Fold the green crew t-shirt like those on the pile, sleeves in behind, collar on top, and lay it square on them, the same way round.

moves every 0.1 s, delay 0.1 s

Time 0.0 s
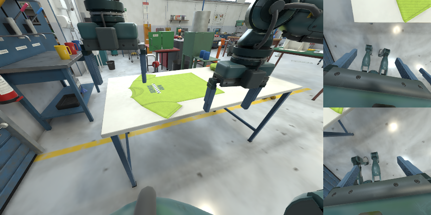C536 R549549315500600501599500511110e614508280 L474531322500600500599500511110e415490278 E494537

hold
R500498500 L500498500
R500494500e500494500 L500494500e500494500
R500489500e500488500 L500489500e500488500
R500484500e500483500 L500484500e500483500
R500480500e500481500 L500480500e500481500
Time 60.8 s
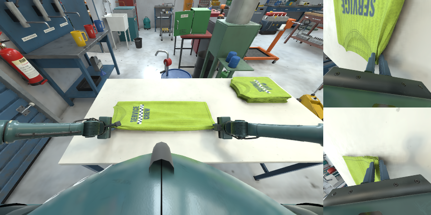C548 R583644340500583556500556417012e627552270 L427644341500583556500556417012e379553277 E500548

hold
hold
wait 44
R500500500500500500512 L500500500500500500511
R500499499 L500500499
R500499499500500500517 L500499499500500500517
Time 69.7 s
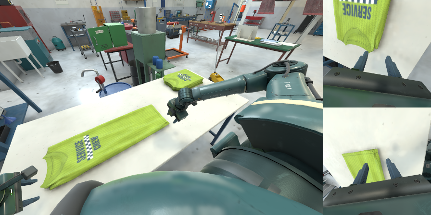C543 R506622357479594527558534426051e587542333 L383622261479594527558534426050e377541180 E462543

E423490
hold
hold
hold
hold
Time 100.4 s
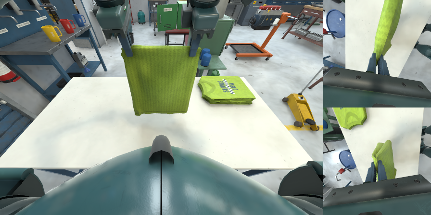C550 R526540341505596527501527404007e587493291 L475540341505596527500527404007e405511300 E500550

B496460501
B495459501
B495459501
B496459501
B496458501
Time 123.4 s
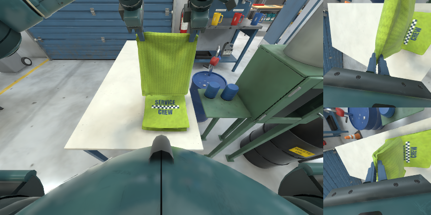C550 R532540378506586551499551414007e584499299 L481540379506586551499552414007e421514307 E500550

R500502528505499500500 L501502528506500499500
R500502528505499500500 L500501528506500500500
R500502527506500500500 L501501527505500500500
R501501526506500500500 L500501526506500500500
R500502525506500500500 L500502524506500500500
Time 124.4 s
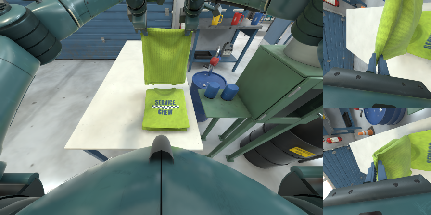C550 R533543405506575566499566425007e571508307 L482543406506575565499566425007e435519312 E500550

R499505513 L500505513503500500500
R500506513503500500500 L500506512503500500500
R500507512503500500500 L500507512503500500500
R500507511503500499500 L500508511
R500508510503500499500 L501507510503500500500
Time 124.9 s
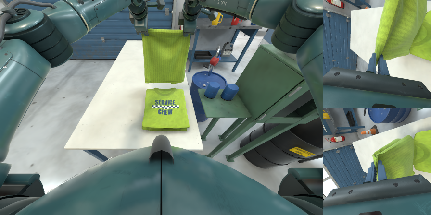C550 R533546412506572569498570428007e567513309 L482546413506572570499570428007e440522313 E500550

R500508508503500500500 L500507508
R500504505 L500505505502500500500
hold
hold
hold
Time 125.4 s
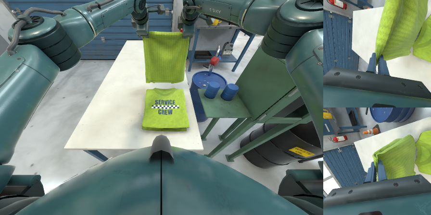C550 R533549416507569572499572430007e565515310 L482549417506570572498572430007e442524313 E500550

hold
hold
L500499500
hold
R500500500
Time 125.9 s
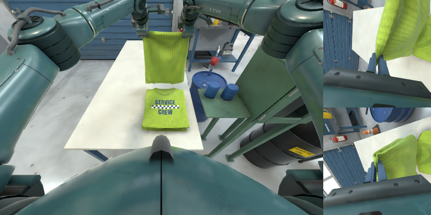C550 R533549416507569572499572430007e565515310 L482549417506569572498572430007e442524313 E500550

hold
L500499500
hold
hold
hold
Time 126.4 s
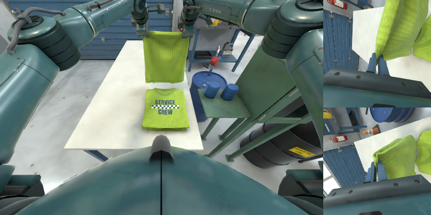C550 R533549416507569572499572430007e565515310 L482549417506569572499572430007e442524313 E500550

hold
hold
hold
hold
hold
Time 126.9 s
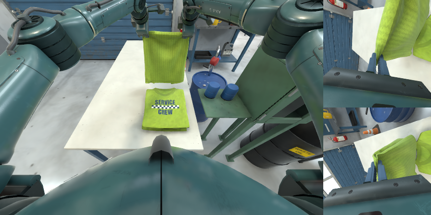C550 R533549416507569572499572430007e565515310 L482549417506569572499572430007e442524313 E500550

hold
hold
hold
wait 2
R501504499 L501504499
R501509498 L501509498
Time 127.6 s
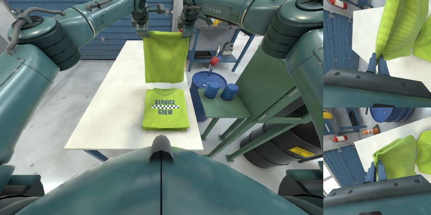C550 R533549416507569572499572430007e565515310 L482549417506569572498572430007e442524313 E500550

R501512497 L501512498
R501512496 L501512497
R501512495 L500512495
R501511494 L500512493
R500512492 L500512491500500499500
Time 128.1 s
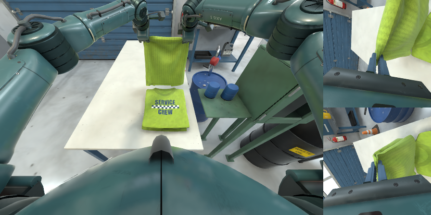C550 R534555414507569572499572431007e568516310 L482554415506569572499572431007e439526313 E500550

R499512489 L500512489
R500512486 L500513486
R500512483e513493495 L500513483
R500512482e513492495 L499513482e483500496
R500512481 L499512481
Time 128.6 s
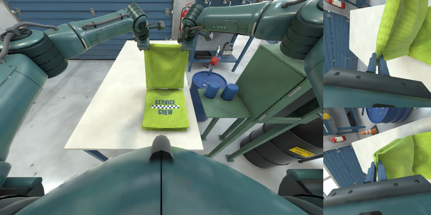C550 R533561408507569572499572431007e575515309 L482561409507569572499572431007e430529313 E500550

R500512479 L500511480
R500512478 L500513478
R500512478 L500512477
R500513477 L499513477
R499513476 L500513477
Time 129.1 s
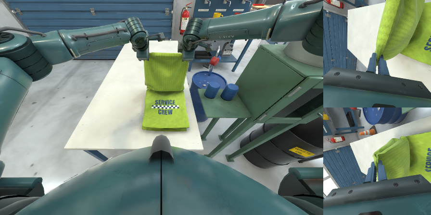C550 R533568397507569572499572431007e582512306 L482568398507569572499572431007e421530311 E500550

R500513477 L500514477
R500515478499500500500 L499516477499500500500
R500518477 L499518477
R500519477e506501498 L500519478499500500500e491504497
R500520477499500500500e506501498 L500520477499500500500
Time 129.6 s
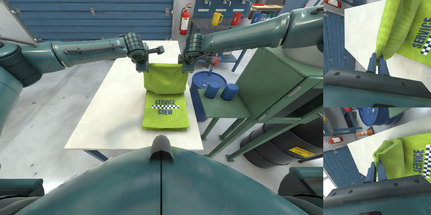C550 R533576384507570571499572430007e587513304 L482576385507569572499572431007e414533308 E500550

R500519478 L500520477499500500500
R500520478499500500500 L499521478
R500520478 L499519479499500500500
R500520478 L500519478
R500519479 L500520479
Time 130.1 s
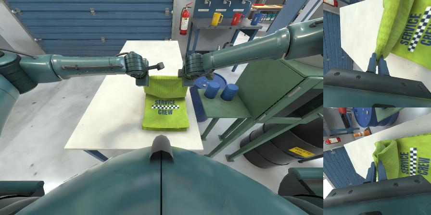C550 R533587372507571570499571429007e590515303 L482586373507570571499571429007e410537307 E500550

R499519480 L500520480
R499519481 L500519480
R500518482e500507502 L500518481
R500511488e499503501 L499511489
hold
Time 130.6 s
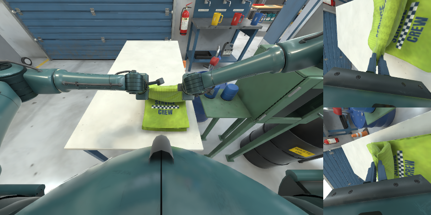C550 R533597362507571570499571429007e591520304 L482597363507571571499571429007e407543305 E500550

R500500500 L500500500
hold
hold
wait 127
R500506493 L500506493
R500512486 L500512486e499504499
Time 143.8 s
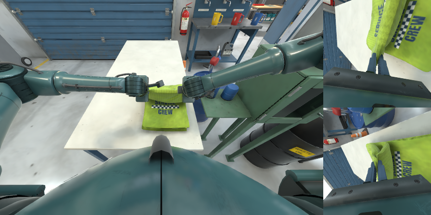C550 R533598361507571570499571429007e591520305 L482597362507571570499571429007e407543305 E500550

R500515483 L499515483
R500514484 L499514484
R500514484 L500515485
R499514485 L500514485
R500514486 L500514485
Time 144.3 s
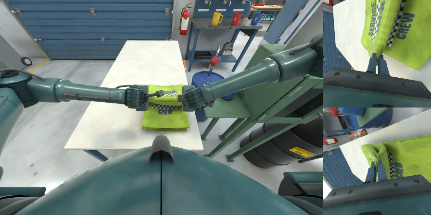C550 R533605353507571570499571429007e591524306 L481605354507570571499571429007e407547304 E500550

R500514486 L500514486
R500514486 L500514486
R499515486 L500515486
R500514487e496508503 L499515487
R500515486 L500515487
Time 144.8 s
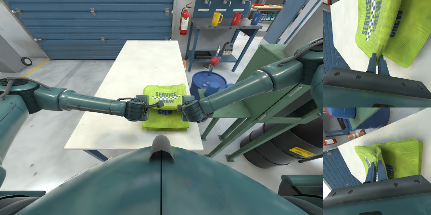C550 R532612346507571571499571429007e590530307 L481612347507570571499571429007e406552303 E500550

R500514487 L500514487
R500515488 L500514487e503506500
R500513489 L500513489e503506500
R500512490 L500512490
R500511491 L500511491
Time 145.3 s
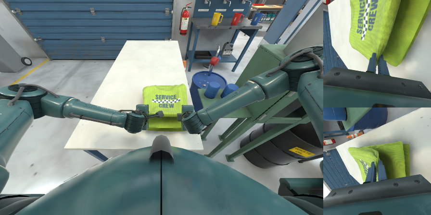C550 R532620339507571571499571429007e588536308 L481620340507570571499571430007e407557303 E500550

R500510492 L500510492
R500509492 L500510492
R500509493 L499509493
R499509494500499500500 L499508494
R500507495 L500507495
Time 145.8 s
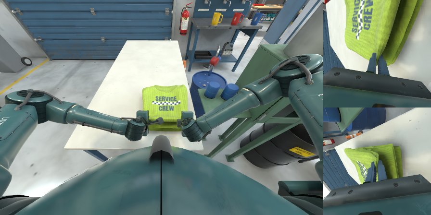C550 R532626335507571571499571429007e587541309 L481625336507570571499571429007e408561302 E500550

R500504497 L500505497
hold
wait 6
R500500499
hold
hold
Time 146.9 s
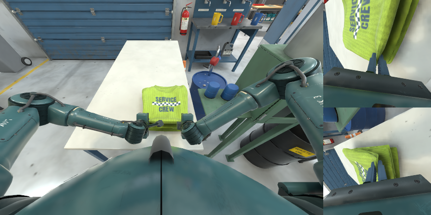C550 R532628333506571571499571429007e586543309 L481627334507570571499571429007e408563301 E500550

R500500500
hold
L500500499
R500501498 L500501497
R500502496 L500502496
R500503494 L500503495
R500503495 L500503495
R500502497
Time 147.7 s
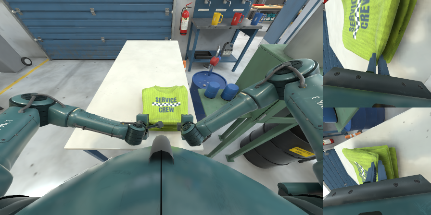C550 R532628332506571571499571429007e586544309 L481628333507570571499571429007e408563301 E500550

hold
hold
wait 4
R500499500500500500511 L500500499500500500510
R500499499500500500528 L500499499500500500527
R500498499 L500498499
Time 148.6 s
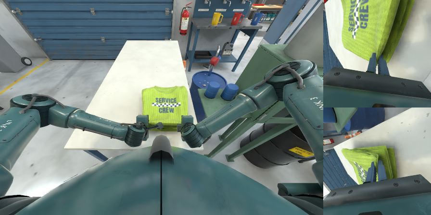C550 R532629331506571571499571429007e586544309 L481629332507570571499571430011e408564301 E500550

R500498498500500500519 L500497499500500500517
R500496496499500500500 L500496496499500500500
R500494493498500500503e499492501 L500494493498500500500
R500491490498500500500e500493500 L500492490498500501500
R500490488498500500500e500493500 L499490487497500501504
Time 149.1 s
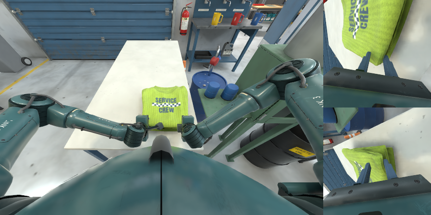C550 R532627329506572570499570428038e586543309 L481627330507571570499570428036e407563301 E500550

R500489488497501500500e502492500 L500489487497500500500
R500488489497500500505 L499488489497500500500
R501488492496500500500 L499488492496500500500
R503488493494500501503 L498487494494499501505
R505487494493500501500 L495487495493499501500
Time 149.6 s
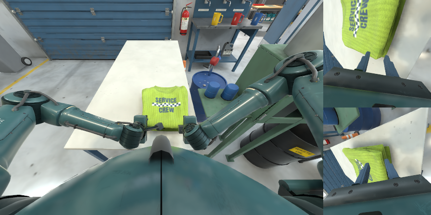C550 R532621323506575566499566425043e588538308 L481621324506575565499566425040e406560301 E500550

R507486495492499501503 L492486495493500501503e491483499
R511485495492499501500 L489485495492500501500
R513484495493500501500e528487484 L487484495492499501503
R515484495493500501500e532493480 L485484496493499501500
R517483497493500501505e534495476 L483483497493499501503
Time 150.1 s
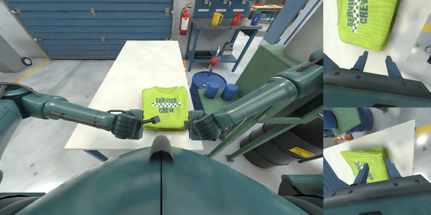C550 R537614320504584555498555416049e598530302 L476613322504584554498555416051e401553300 E500550

R519481497492499501500e532489473 L480482497493499501500
R521481497492499501503e529486471 L478481497492500501503
R523480497493500501500 L477480498492500501500
R524481498493500500503 L476480499493499501500
R525480499493500500500e528499466 L475479499493499501500
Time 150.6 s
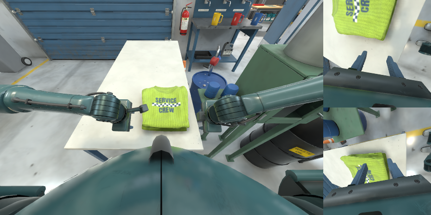C550 R547603319502590543498543410057e615524287 L465603320502590543498543410057e390543293 E500550

R524480499493499501500e524505466 L476480500493500501500
R516487499 L484487500
L495496500499500500503
hold
hold
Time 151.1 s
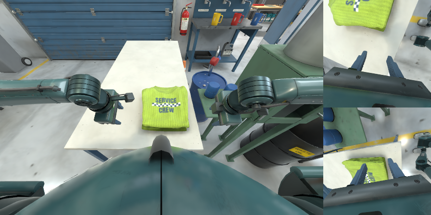C550 R557596318500594535499535406060e625524274 L456595320501594534498535406058e382538285 E500550

R501500500 L500500500
hold
hold
hold
hold
R498501519500500500494 L499503519500501498494
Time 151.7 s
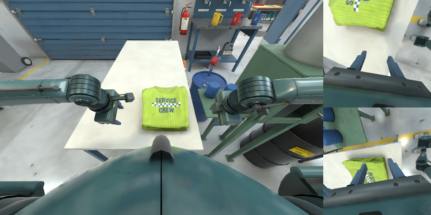C550 R557596318500594535499535406060e625524274 L456596320501594534498534406060e383538285 E500550

R497502538501500500489 L497506537501502495488
R496504545 L496508545501502493500
R496504544502500500494 L497508544501502493494
R497505541503500500500e485498519 L498508541502503493500e502503503
R498505540503500500494 L498509539502503493495
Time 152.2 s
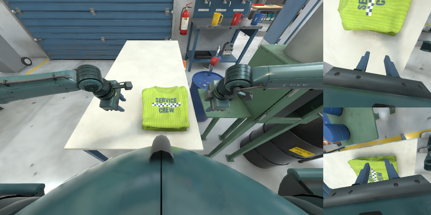C550 R555597337501593536499536407043e619524282 L455599339511593535498535407042e383540285 E500550

R497507539502500500500 L498510538502503493500
R497508538502500500494 L498510538501503493494
R497509536502500500500 L499511536501502493500
R498509534502500500495 L499511534502502493494
R498510532502500500500 L499512533502503493500
